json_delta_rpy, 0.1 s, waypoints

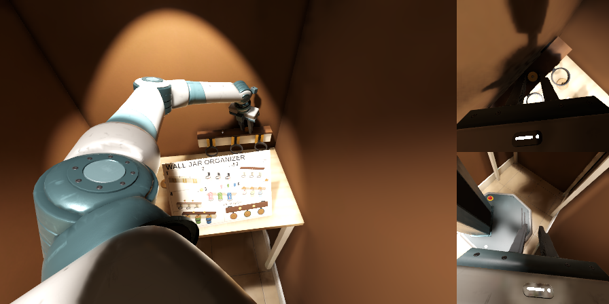R 188 -175 701, 18 56 -81, 98 -17 10, 30. L 695 584 1008, 32 10 -94, 30 -95 0, 35. Base. Head 48 46. Camera 107 61 1651, 46 52 -72, 75 -66 0

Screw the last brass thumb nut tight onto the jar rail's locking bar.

{"right": {"position": {"x": 0.0, "y": -0.3, "z": -0.1}, "rotation": {"roll": 0.1, "pitch": 0.0, "yaw": 0.0}}, "left": {"position": {"x": -8.6, "y": -2.3, "z": 24.1}, "rotation": {"roll": 0.0, "pitch": 0.4, "yaw": 0.5}}, "base": {"forward": -0.1, "left": 0.0, "turn_left": 0.1}}
